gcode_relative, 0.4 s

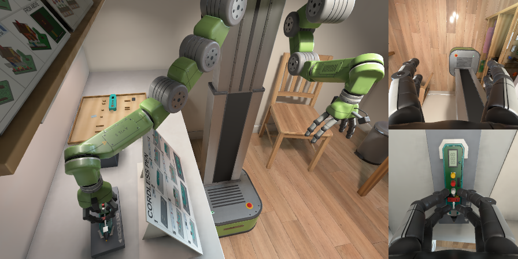R 402 -643 59, 1 0 -100, -15 99 -1, 13, tips 19 -14 147, 18 15 147, -18 12 146, -18 -12 146. L 348 172 239, 0 0 -100, 0 -100 0, 126, tips 18 74 147, 18 -74 147, -18 -74 147, -18 74 147. Base. Camera 829 -471 734, -75 20 -63, 22 97 5

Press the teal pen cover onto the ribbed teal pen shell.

T1 G91 G1 X0.1 Y-0.4 Z4.4 A0.0 B0.0 C0.0 S12.4
T1 M100 (thumb) 0.0 1.1 0.0
T1 M100 (middle) 0.0 0.7 1.0
T1 M100 (ring) 0.0 -1.1 0.0
